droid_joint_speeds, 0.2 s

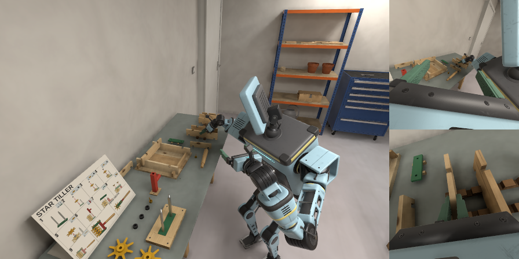R joints -18 19 82 135 -129 74 16, 171 -663 55, 49 -55 -67, -74 -67 1, 13. L joints 100 28 -23 102 -56 72 -26, 453 69 407, -18 -98 -7, -98 19 -3, 110. Torso joints 341. Base. Camera 977 642 927, -43 -76 -48, -87 50 -1

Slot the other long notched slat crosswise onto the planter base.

[-0.07, 0.20, 0.25, 0.07, 0.18, 0.23, 0.15, 1.00, 0.00, 0.00, 0.00, 0.00, 0.00, 0.00, 0.00, 0.00, 0.000, 0.000, 0.000, 0.00]
